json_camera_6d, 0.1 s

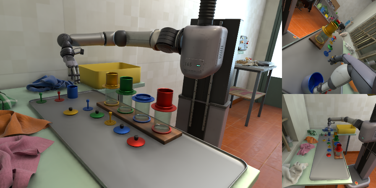R -322 -70 918, -5 95 29, 54 27 -80, 78, tips 13 -6 104, 20 84 106, 5 84 105, -8 34 55. Base. Camera 327, 6 -95 -30
{"arm": {"position": [-0.322, -0.070, 0.918], "rotation": [0.840, -0.123, 0.528, 0.540, 0.272, -0.797], "gripper": 0.078, "thumb": [0.013, -0.006, 0.104], "index": [0.020, 0.084, 0.106], "middle": [0.005, 0.084, 0.105], "ring": [-0.008, 0.034, 0.055]}, "base": [0.000, 0.000, 0.000]}

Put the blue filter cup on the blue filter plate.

{"arm": {"position": [-0.340, -0.057, 0.932], "rotation": [0.841, -0.116, 0.528, 0.538, 0.279, -0.795], "gripper": 0.077, "thumb": [0.013, -0.006, 0.104], "index": [0.020, 0.084, 0.105], "middle": [0.005, 0.084, 0.105], "ring": [-0.008, 0.034, 0.055]}, "base": [0.000, 0.000, 0.000]}
